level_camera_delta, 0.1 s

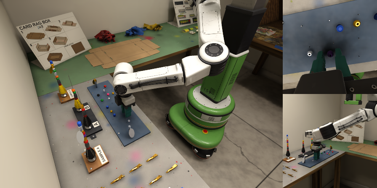R -70 597 557, 0 100 0, -54 0 84, 24. Base. Camera 1447, 0 65 76, 100 0 0

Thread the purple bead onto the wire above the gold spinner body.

R500508500500500500500 B500500500
